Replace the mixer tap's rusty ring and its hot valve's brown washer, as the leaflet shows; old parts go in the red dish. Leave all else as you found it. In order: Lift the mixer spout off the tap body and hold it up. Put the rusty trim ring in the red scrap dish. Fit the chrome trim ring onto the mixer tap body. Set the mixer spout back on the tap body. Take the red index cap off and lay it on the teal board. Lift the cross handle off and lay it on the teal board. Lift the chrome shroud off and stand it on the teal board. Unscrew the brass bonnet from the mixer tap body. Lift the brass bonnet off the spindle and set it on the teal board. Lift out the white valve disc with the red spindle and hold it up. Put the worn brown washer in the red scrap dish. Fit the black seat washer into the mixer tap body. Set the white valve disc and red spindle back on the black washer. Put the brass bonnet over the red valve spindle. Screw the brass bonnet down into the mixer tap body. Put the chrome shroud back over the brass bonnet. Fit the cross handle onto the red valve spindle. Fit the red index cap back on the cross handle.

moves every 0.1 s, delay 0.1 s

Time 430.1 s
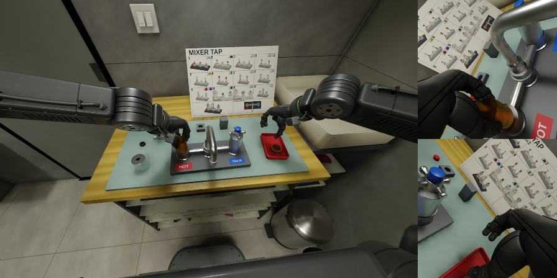C548 R552582335500600500462500592049t512508605i520570606m506570605r492534556l482533550e622541269 L477584324499600498462498408028t512482604i520442605m505441605r492466551l483467546e399516279 E494548

L500498499502465500500
L500497499
L499496499i498513497r499499498l500499499
Lt503485497i498510498m500507498
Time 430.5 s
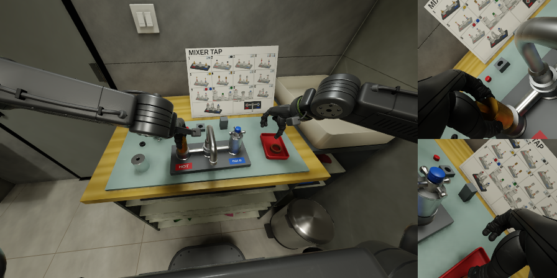C548 R552582335500600500462500592049t512508605i520570606m506570605r492534556l482533550e622541269 L477584324500600500500500400028t512482605i520442605m505441605r492466549l483467545e408512283 E494548

hold
Lr500499499l500499499
Lt501484496
hold
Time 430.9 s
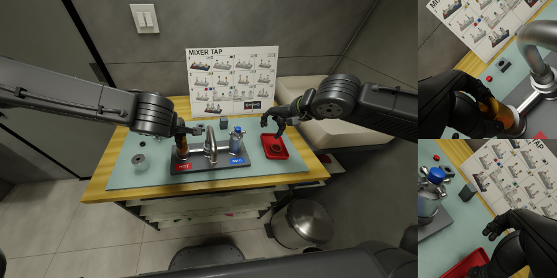C548 R552582335500600500462500592049t512508605i520570606m506570605r492534556l482533550e622541269 L477583324500600500501500400029t513483605i520442606m505442605r492465548l482466543e408512283 E494548

hold
L500492499t501485497i499509498m500506498r500499499l500499500
L500483499t501486497e501490493
L500471499t501487497
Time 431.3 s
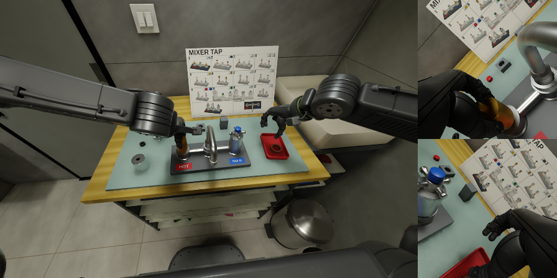C548 R552582335500600500462500592049t512508605i520570606m506570605r492534556l482533550e622541268 L477583324500600500501500400029t513483605i520442606m505442605r492464547l482465543e408512283 E494548

L499463498t501486497
L499457499t501485497
L499455499t501483496i499510497m500507497
L497458499500502500500
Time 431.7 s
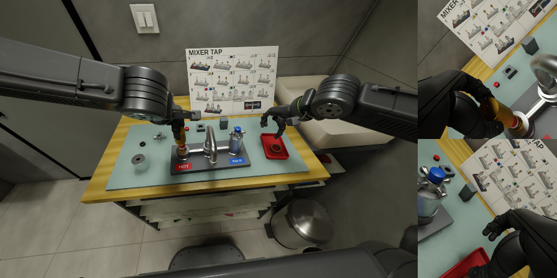C548 R552582335500600500462500592049t512508605i520570606m506570605r492534556l482533550e622541269 L477571325500600500501500400029t513483605i520442606m505442605r492464547l482465543e407507279 E494548

L494463500500504500500
L486478502500506500500i499509498e485500486
L477495504500508500500
L468516506500511500500
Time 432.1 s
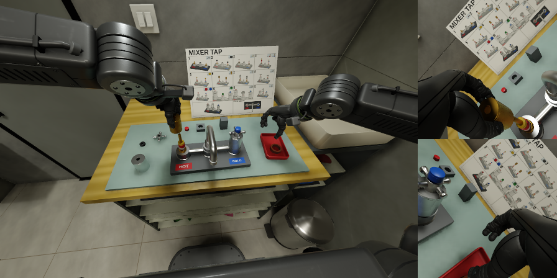C548 R552582335500600500462500592049t512508605i520570606m506570605r492534556l482533550e622541269 L475561325500600500497500400028t512483605i520442606m506442605r492464547l482465543e404505274 E494548

L463532507500514500500
L462545507500515500500
L464552506500516500500e466540491
L469557504500516500500e472539492
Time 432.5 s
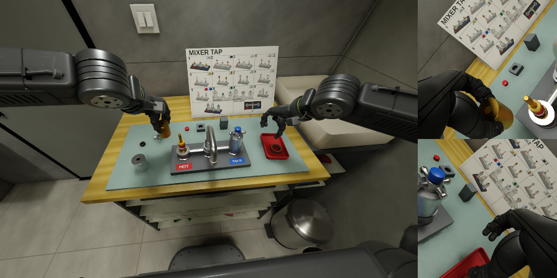C548 R552582335500600500462500592049t512508605i520570606m506570605r492534556l482533550e622541269 L464571328500600499482499402028t512483605i521442606m506442605r492464547l482465543e394514271 E494548

L474558503500516500500e477537494
L482554502501514500500e484533498
L488547501501511500500e490526501
L494534499501507500500
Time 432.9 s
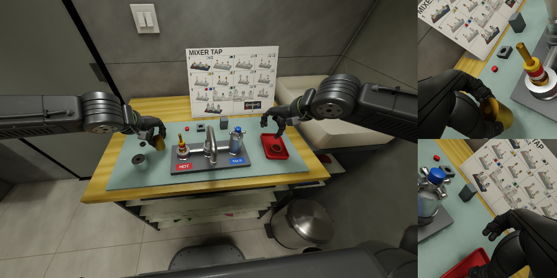C548 R552582335500600500462500592049t512508605i520570606m506570605r492534556l482533550e622541269 L456589329500600500465500406028t512483605i521442606m506442605r492464547l482465543e385526269 E494548

L498521499500504500500
hold
L500503499
hold
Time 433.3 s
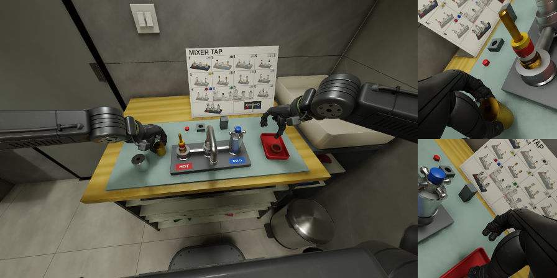C548 R552582335500600500462500592049t512508605i520570606m506570605r492534556l482533550e622541269 L455597330500600500461500408028t512483605i521442606m506442605r492464547l482465543e384530270 E494548

hold
Lt503483496
hold
Lt501491499i499505499m500503499
Lt499500500i500501500m500500501
